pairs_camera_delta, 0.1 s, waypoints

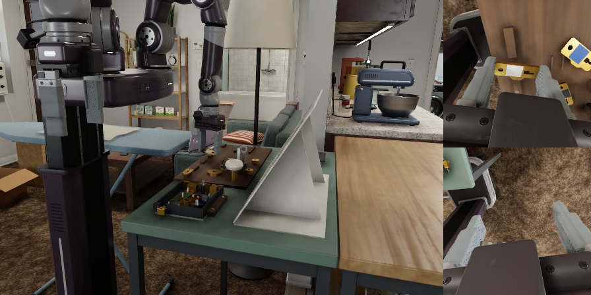R -235 -42 572, 0 97 26, -20 25 -95, 94. L -41 7 1211, -2 97 25, 82 16 -55, 57. Base. Camera 352, 1 -97 -25

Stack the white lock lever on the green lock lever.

R: position x=+0 y=+0 z=+0 rotation rx=-0.5 ry=+0.0 rz=+0.4 | L: position x=+4 y=-4 z=+3 rotation rx=-0.1 ry=+0.8 rz=+0.2 grip=-10 | base forward=+1 left=+0 turn_left=+0.0
